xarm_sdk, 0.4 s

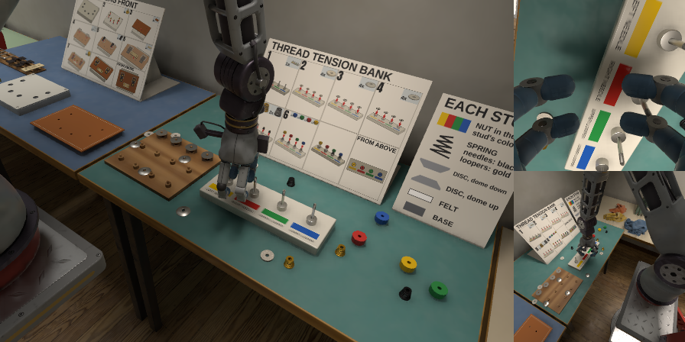R 586 -113 84, -1 1 -100, 93 36 0, 35, tips 18 -26 132, 18 25 131, -18 25 131, -18 -25 131. Base. Camera 120 -429 575, 68 40 -62, 55 -84 6
arm.set_servo_cartesian([586.3, -113.4, 83.9, -179.7, -0.6, 110.9])
arm.set_gripper_position(238)
arm.move_thumb(18.4, -26.0, 131.6)
arm.move_index(18.4, 25.4, 130.5)
arm.move_middle(-18.4, 25.2, 130.6)
arm.move_ring(-18.4, -25.4, 130.7)
base.move(0.0, 0.0, 0.0)

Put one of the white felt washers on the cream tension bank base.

arm.set_servo_cartesian([542.2, -185.6, 66.1, -180.0, -0.4, 126.1])
arm.set_gripper_position(239)
arm.move_thumb(18.4, -25.7, 130.6)
arm.move_index(18.4, 25.0, 131.3)
arm.move_middle(-18.4, 24.9, 131.0)
arm.move_ring(-18.4, -25.1, 131.0)
